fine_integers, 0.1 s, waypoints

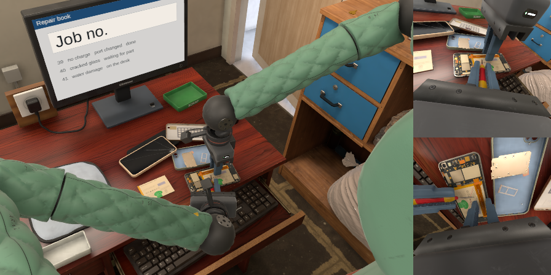R 638 -196 18, 0 0 -100, 98 -20 0, 17. L 591 -151 26, 80 -49 -35, -52 -85 0, 13. Base. Camera 95 211 824, 58 -40 -71, -53 -85 4
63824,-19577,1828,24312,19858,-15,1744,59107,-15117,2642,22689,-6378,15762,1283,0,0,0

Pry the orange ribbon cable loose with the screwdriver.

63761,-19545,1612,24277,19933,-40,1759,59443,-15139,2358,22784,-6247,15718,0,3,-6,-2
